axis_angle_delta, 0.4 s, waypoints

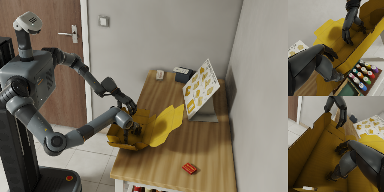R 586 2 798, 2 1 -100, 31 95 1, 79, tips 17 -2 123, 28 94 125, 6 93 124, -17 94 121. L 536 188 824, 29 -14 -95, -85 41 -32, 54, tips 17 -11 124, 27 -81 125, 6 -82 125, -16 -81 121. Base. Camera 753 -1262 1870, -7 85 -53, 99 12 6

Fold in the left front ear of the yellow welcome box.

right position: -0.1 -0.2 -1.6; rotation: -0.28 0.96 0.01 1.1; gripper: 8.0; thumb: 0.1 0.3 0.1; index: 0.0 0.1 0.0; middle: 0.0 1.0 0.1; ring: 0.0 0.0 0.0
left position: 3.9 -4.9 -0.2; rotation: 0.36 0.74 0.57 4.6; gripper: 5.2; thumb: 0.0 -0.1 0.0; index: 0.0 0.0 0.0; ring: 0.0 0.0 0.0
